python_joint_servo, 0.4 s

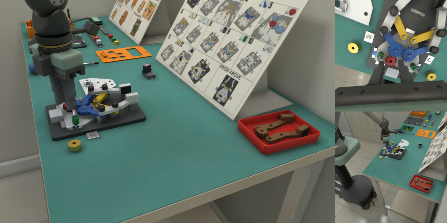R joints -27 25 -2 115 1 40 -1, 454 198 43, 0 0 -100, 44 -90 0, 31. Torso joints 489. Camera 410 -401 363, 38 77 -52, 90 -43 3
arm.servo_j([-0.472, 0.441, -0.032, 1.999, 0.021, 0.699, -0.025])
arm.gripper.move(0.031)
torso.move(0.489)

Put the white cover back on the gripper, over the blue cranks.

arm.servo_j([-0.462, 0.442, 0.023, 1.899, -0.012, 0.795, -0.168])
arm.gripper.move(0.028)
